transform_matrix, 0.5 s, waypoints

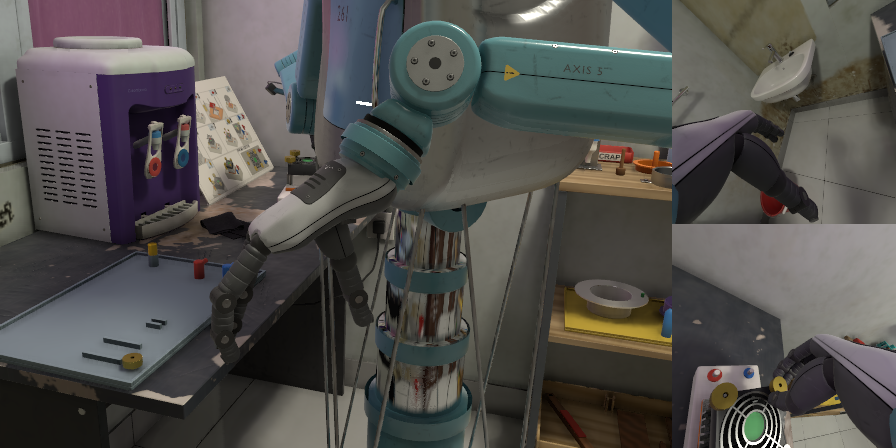R -120 -638 843, 1 0 -100, -96 -26 -1, 17, tips 13 29 124, 24 61 125, 6 61 125. L 350 341 921, 0 0 -100, -100 0 0, 96, tips 15 12 123, 21 -106 124, 4 -106 125. Base. Camera 533 787 1163, -41 -86 -31, -90 43 2
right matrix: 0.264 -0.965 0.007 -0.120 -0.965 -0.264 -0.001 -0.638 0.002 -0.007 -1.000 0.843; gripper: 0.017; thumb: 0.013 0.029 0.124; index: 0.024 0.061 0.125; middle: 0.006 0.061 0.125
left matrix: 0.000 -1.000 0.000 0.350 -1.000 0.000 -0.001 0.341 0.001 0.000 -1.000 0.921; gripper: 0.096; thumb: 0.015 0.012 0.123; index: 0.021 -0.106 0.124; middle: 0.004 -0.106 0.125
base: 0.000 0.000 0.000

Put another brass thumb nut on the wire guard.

right matrix: -0.655 -0.756 0.000 -0.119 -0.756 0.655 0.000 -0.640 0.001 0.000 -1.000 0.842; gripper: 0.003; thumb: 0.018 0.041 0.122; index: 0.023 0.056 0.124; middle: 0.006 0.057 0.124
left matrix: 0.000 -1.000 0.000 0.350 -1.000 0.000 0.000 0.340 0.000 0.000 -1.000 0.921
